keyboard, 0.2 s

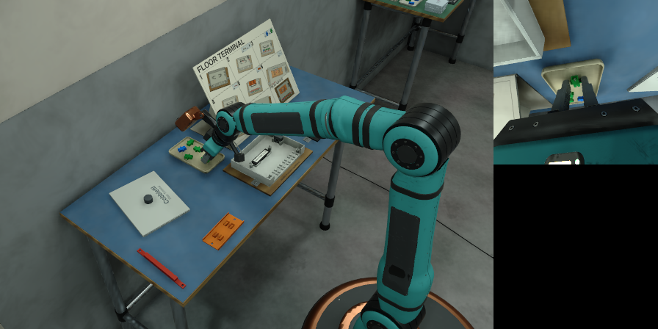R -127 986 1083, -41 88 26, -53 0 -85, 22. Camera 1010, 0 69 73, 100 0 0

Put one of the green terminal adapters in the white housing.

> x15
